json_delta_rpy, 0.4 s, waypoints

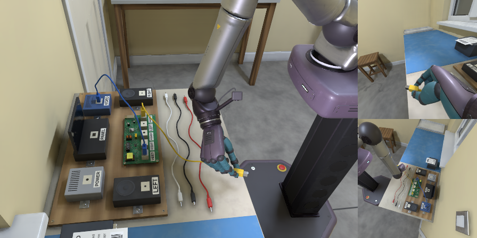R 353 241 53, -61 28 -75, 41 91 0, 1, tips 14 35 125, 16 58 126, 6 45 63, -10 42 56, -22 42 51. Base. Camera 545 690 656, -5 -74 -68, -100 4 3

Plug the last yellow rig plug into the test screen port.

{"arm": {"position": {"x": 66.6, "y": -13.3, "z": 90.0}, "rotation": {"roll": -7.6, "pitch": -21.9, "yaw": -10.3}, "grip": 0.00, "thumb": {"thumb_x": 3.3, "thumb_y": 25.0, "thumb_z": -10.1}, "index": {"index_x": 4.0, "index_y": -25.0, "index_z": -11.0}, "middle": {"middle_x": 0.0, "middle_y": 0.0, "middle_z": -0.2}, "ring": {"ring_x": 0.0, "ring_y": 1.0, "ring_z": -1.0}, "little": {"little_x": 0.4, "little_y": 0.0, "little_z": -0.1}}, "base": {"forward": -0.1, "left": 0.0, "turn_left": 0.0}}
